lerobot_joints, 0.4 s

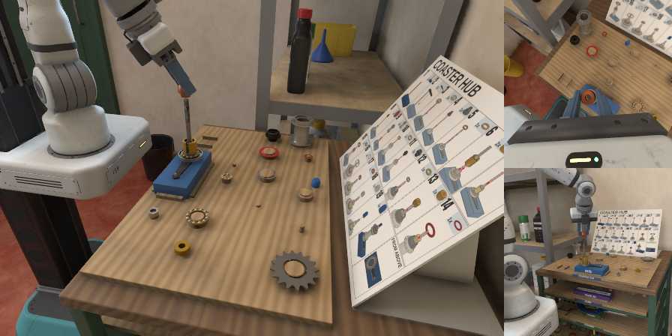R joints 34 -10 129 35 56 90, 405 -105 1060, 39 31 -87, 61 -79 0, 27. Torso joints 431. Camera 618 -668 1241, -11 84 -52, 99 16 4
{"j1.pos": 34.0, "j2.pos": -9.7, "j3.pos": 129.1, "j4.pos": 35.0, "j5.pos": 56.0, "j6.pos": 89.6, "grip.pos": 25, "t1.pos": 431.5}

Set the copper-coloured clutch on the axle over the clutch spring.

{"j1.pos": 34.0, "j2.pos": -9.1, "j3.pos": 130.0, "j4.pos": 35.6, "j5.pos": 54.8, "j6.pos": 88.6, "grip.pos": 18, "t1.pos": 431.5}
